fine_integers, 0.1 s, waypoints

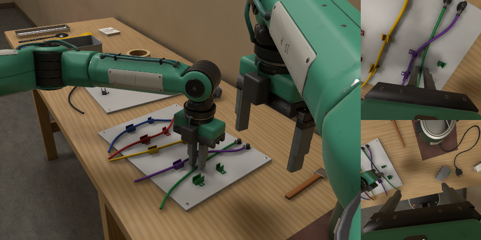R 638 -54 234, 0 0 -100, 0 -100 0, 110. L 667 184 25, -1 0 -100, 39 -92 0, 15. Camera 312 -378 527, 41 76 -50, 88 -48 1
63812,-5420,23434,31405,-24,-29,11000,66665,18410,2509,30784,6255,-118,1525

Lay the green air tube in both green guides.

63785,-5375,23439,31410,-23,-13,11000,66666,18314,2178,30811,6145,6,1525
